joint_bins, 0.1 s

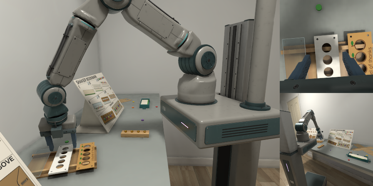R joints -12 52 -7 99 -23 33 -65, 584 -10 49, 1 -31 -95, -100 -4 0, 68. Torso joints 615. Base. Camera 425 633 362, -20 -96 -20, -98 21 -3

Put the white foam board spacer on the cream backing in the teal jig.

128 130 128 128 128 127 129 158 128 128 128 128
